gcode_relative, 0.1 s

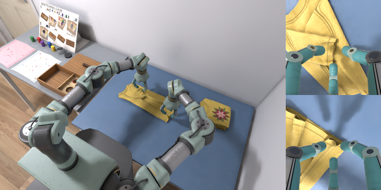R 582 -154 57, 0 0 -100, -100 0 0, 32, tips 0 -24 146, 21 12 146, -21 12 146. L 668 92 66, 3 0 -100, 100 1 3, 38, tips 0 27 146, 23 -13 146, -23 -13 146. Base. Camera -24 -304 1016, 53 30 -79, 50 -86 1

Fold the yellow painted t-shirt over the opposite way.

T1 G91 G1 X0.5 Y0.4 Z-2.2 A0.0 B0.0 C0.0 S32.5
T2 G91 G1 X-0.2 Y1.2 Z-2.7 A0.0 B0.0 C0.0 S38.3
